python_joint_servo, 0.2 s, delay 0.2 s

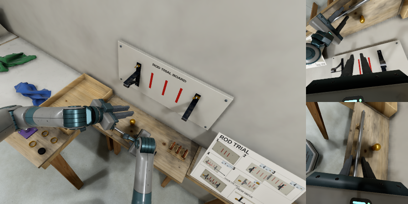R joints 19 -6 -31 91 17 -81 116, 586 112 33, 28 44 -85, 94 6 34, 34. L joints 29 40 -43 140 13 -81 46, 586 156 286, 81 -25 -53, 30 96 0, 25. Torso joints 909. Base. Camera 231 -115 951, 56 25 -79, 56 -82 14
right.servo_j([0.329, -0.105, -0.542, 1.583, 0.305, -1.412, 2.029])
right.gripper.move(0.034)
left.servo_j([0.501, 0.701, -0.757, 2.444, 0.233, -1.407, 0.811])
left.gripper.move(0.025)
torso.move(0.909)
base.move(0.000, 0.000, 0.000)

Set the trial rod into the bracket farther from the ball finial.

right.servo_j([0.328, -0.105, -0.543, 1.571, 0.309, -1.396, 2.025])
